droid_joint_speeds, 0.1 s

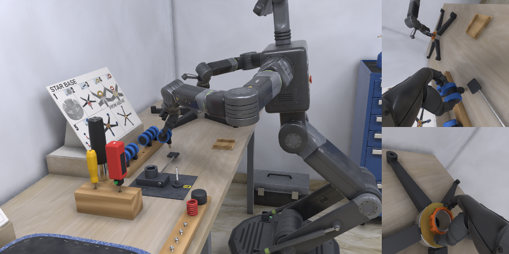R joints 79 55 -82 109 46 -106 117, 488 -337 72, 0 -1 -100, 40 -92 1, 74, tips 15 3 124, 25 93 125, 6 90 126, -10 43 56, -22 42 51. L joints 63 81 -60 117 104 -49 -68, 446 290 129, 45 3 -89, -6 100 0, 41, tips 16 -19 124, 24 -74 125, 6 -74 125, -10 -43 56, -22 -42 51. Torso joints 225. Base. Camera -66 1529 591, 30 -90 -32, -95 -30 -4

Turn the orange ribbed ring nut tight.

[0.00, 0.00, 0.00, 0.00, 0.00, 0.00, 0.00, 0.09, 0.000, 0.000, 0.000, 0.000, 0.000, 0.000, 0.000, 0.000, 0.000, 0.000, -0.006, 0.022, 0.000, -0.001, 0.016, 0.00, 0.00, 0.00, 0.00, 0.00, 0.00, 0.00, 0.73, 0.000, 0.000, 0.000, 0.000, 0.000, 0.000, 0.000, 0.000, 0.000, 0.000, 0.000, 0.000, 0.000, 0.000, 0.000, 0.000, 0.000, 0.000, 0.00]
